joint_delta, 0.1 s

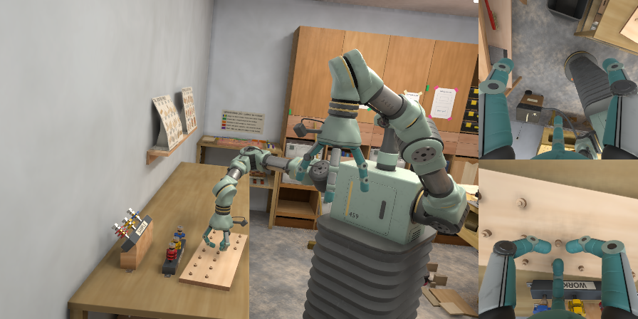R joints 44 90 -64 119 -125 87 169, 315 -476 42, 0 0 -100, 96 28 0, 27, tips 0 -21 132, 19 11 133, -19 11 132. L joints 132 0 -127 26 -104 151 -130, 562 114 503, 0 0 -100, 0 -100 0, 142, tips 0 82 147, 71 -41 147, -71 -41 147. Torso joints 411. Base. Camera 1254 514 711, -69 -69 -22, -72 69 10

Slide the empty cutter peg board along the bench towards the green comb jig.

R487491489491493476511494t500502500i497498499m503498499 B500500500
